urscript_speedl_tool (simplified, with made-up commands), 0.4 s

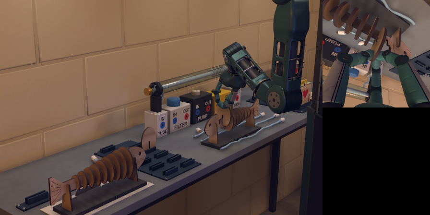R 232 559 1902, -28 93 24, -65 -1 -76, 0, tips 0 -13 151, 5 3 151, -5 3 150. Base. Camera 711, 0 29 96, 100 0 0

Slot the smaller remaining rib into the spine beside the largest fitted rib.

speedl(in_tool([0.009, 0.000, 0.022, 0.00, 0.00, 0.00]), a=5)
rq_move(185)
set_thumb([0.000, 0.000, 0.000])
set_index([0.000, 0.000, 0.000])
set_middle([0.000, 0.000, 0.000])
set_base([0.000, 0.000, 0.000])
